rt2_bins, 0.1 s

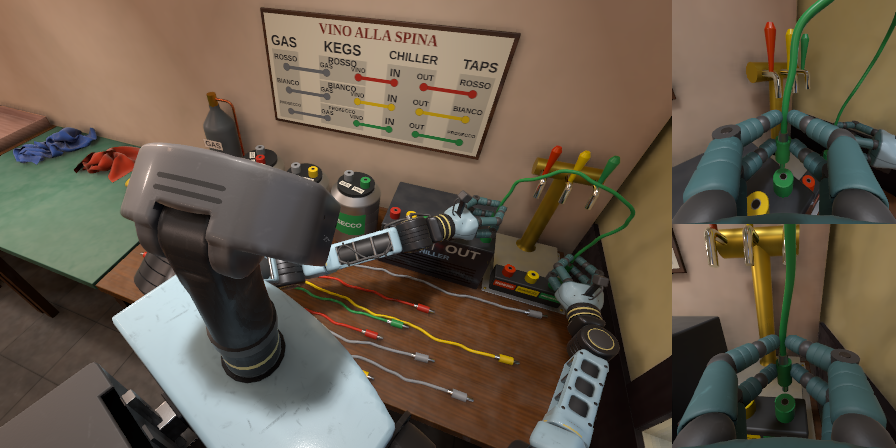R 749 -263 154, 91 41 -2, 41 -91 -1, 4, tips 19 -11 128, 19 9 127, -19 13 129, -19 -13 129. L 683 -71 254, 88 -47 -3, -47 -88 1, 3, tips 19 10 130, 19 -9 130, -19 -14 131, -19 12 131. Base. Camera -13 -181 806, 53 47 -70, 66 -75 -1

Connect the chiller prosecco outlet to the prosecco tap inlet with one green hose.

0 128 128 123 128 128 128 255 128 128 128 128 128 128 128 128 128 128 128 128 128 128 124 128 128 128 255 128 128 128 128 128 128 128 128 128 128 128 128 128 128 128
